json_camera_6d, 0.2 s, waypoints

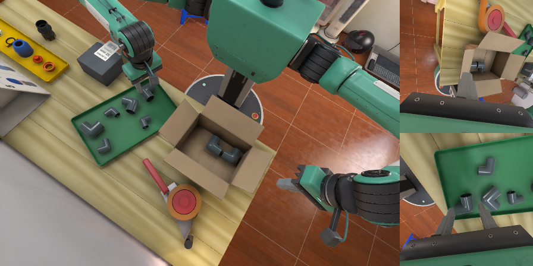R -184 -167 756, -10 36 93, -77 56 -31, 50. L 211 129 553, -45 10 89, -71 -64 -29, 0. Base. Camera 767, 12 -36 -92
{"right": {"position": [-0.184, -0.167, 0.756], "rotation": [0.634, 0.741, -0.221, -0.766, 0.563, -0.309], "gripper": 0.050}, "left": {"position": [0.211, 0.129, 0.553], "rotation": [-0.534, 0.764, -0.362, -0.714, -0.636, -0.291], "gripper": 0.000}, "base": [0.000, 0.000, 0.000]}

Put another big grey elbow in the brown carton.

{"right": {"position": [-0.189, -0.155, 0.788], "rotation": [0.633, 0.743, -0.218, -0.767, 0.563, -0.308], "gripper": 0.050}, "left": {"position": [0.211, 0.130, 0.553], "rotation": [-0.533, 0.764, -0.365, -0.717, -0.636, -0.285], "gripper": 0.000}, "base": [0.000, 0.001, 0.000]}
